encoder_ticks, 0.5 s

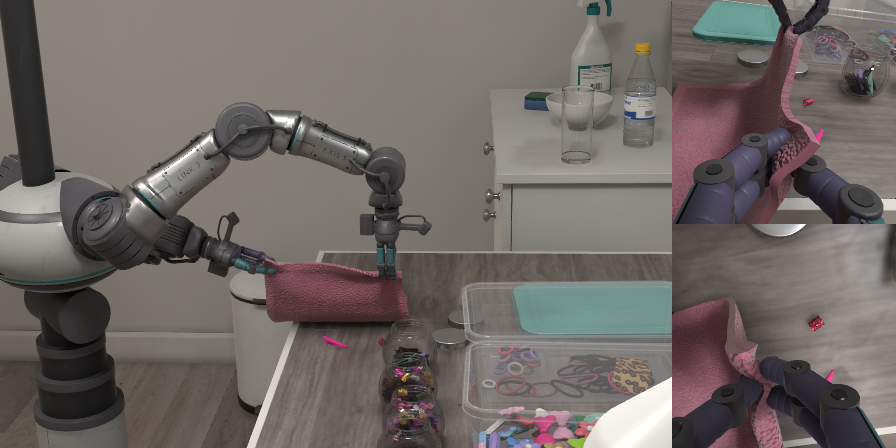R joints 131 14 -36 67 20 -66 98, 366 -396 847, 0 0 -100, -77 -64 0, 0, tips 0 -15 94, 8 -5 96, -8 -4 94. L joints 56 -16 97 103 -2 72 -28, 251 -238 845, 60 -73 -31, -76 -65 5, 0, tips 0 4 97, 8 -2 98, -8 -3 98. Torso joints 168. Camera -697 -1644 1491, 58 75 -32, 78 -62 -4
3542,2207,1633,2815,2277,1291,3158,0,0,-15,94,8,-5,96,-8,-4,94,2682,1860,3148,3225,2029,2868,1726,0,0,4,97,8,-2,98,-8,-3,98,168

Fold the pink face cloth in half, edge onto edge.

3437,2147,1702,2715,2315,1289,3233,0,0,-2,89,8,-15,89,-8,-10,90,2516,1992,3270,3293,1990,2789,1947,0,0,-17,85,8,14,88,-8,15,88,169
